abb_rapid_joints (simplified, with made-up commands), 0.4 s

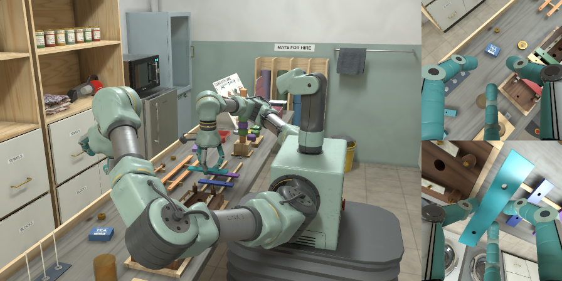R joints 104 53 -81 121 -119 129 -67, 399 -248 119, 0 -1 -100, 1 -100 1, 32, tips 0 -27 147, 18 13 145, -18 13 145. L joints 119 64 -78 106 -94 89 -81, 492 249 326, 53 -53 -67, -38 -85 37, 43, tips 0 30 147, 26 -15 146, -25 -15 147. Torso joints 252. Base. Camera -67 1060 665, 31 -90 -30, -94 -33 -1
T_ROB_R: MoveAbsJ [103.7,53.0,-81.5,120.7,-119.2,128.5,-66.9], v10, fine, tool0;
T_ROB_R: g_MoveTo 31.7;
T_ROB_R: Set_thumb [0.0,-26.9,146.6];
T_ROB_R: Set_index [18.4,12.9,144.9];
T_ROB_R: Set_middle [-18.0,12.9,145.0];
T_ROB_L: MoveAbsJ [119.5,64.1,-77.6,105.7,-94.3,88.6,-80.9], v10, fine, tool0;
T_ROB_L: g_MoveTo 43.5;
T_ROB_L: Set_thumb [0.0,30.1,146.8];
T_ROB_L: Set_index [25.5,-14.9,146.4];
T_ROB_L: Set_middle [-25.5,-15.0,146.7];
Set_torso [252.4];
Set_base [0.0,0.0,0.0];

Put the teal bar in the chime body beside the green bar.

T_ROB_R: MoveAbsJ [100.6,34.2,-77.3,119.1,-118.5,127.2,-48.4], v300, fine, tool0;
T_ROB_R: g_MoveTo 16.9;
T_ROB_R: Set_thumb [0.0,-19.4,144.2];
T_ROB_R: Set_index [16.2,8.1,143.6];
T_ROB_R: Set_middle [-14.8,8.2,143.3];
T_ROB_L: MoveAbsJ [119.5,64.2,-77.5,105.8,-94.3,88.6,-80.9], v10, fine, tool0;
T_ROB_L: g_MoveTo 43.8;
T_ROB_L: Set_thumb [0.0,30.2,146.8];
T_ROB_L: Set_index [25.5,-15.4,146.8];
T_ROB_L: Set_middle [-25.7,-15.2,146.8];
Set_base [0.0,0.1,0.0];
